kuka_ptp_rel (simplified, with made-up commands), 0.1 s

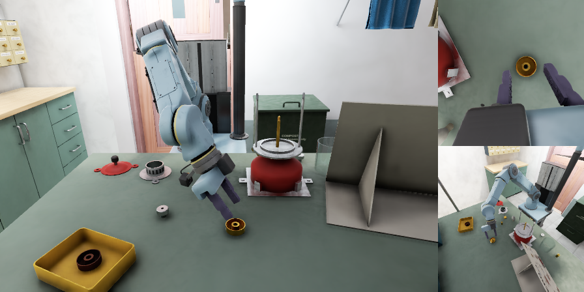R joints 12 44 30 86 6 47 -92, 661 171 61, 15 55 -82, 97 -25 1, 50. Torso joints 392. Base. Camera 1184 180 405, -92 -7 -39, -6 100 -3

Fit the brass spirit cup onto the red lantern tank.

PTP_REL {A1 -0.30, A2 0.66, A3 -0.11, A4 -0.31, A5 -0.01, A6 -0.42, A7 0.10}
